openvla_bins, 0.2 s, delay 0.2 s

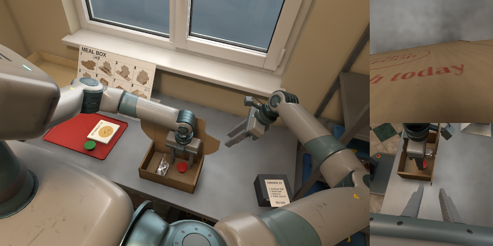R 173 62 973, -51 48 71, 31 -67 68, 40. L -14 173 1087, -5 68 73, 95 26 -18, 65. Base. Camera 968, 5 -68 -73

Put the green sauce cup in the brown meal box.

128 128 128 128 128 128 79 85 114 123 128 128 128 129 128 128 128
